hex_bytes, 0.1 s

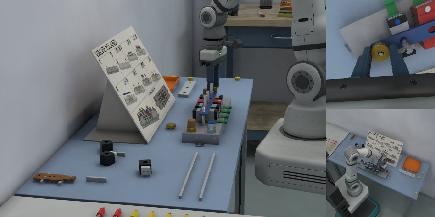R 152 474 1701, 0 100 0, -49 0 -87, 29. Camera 566, -1 31 95, 100 2 0

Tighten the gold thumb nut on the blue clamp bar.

800800800800800800A5F
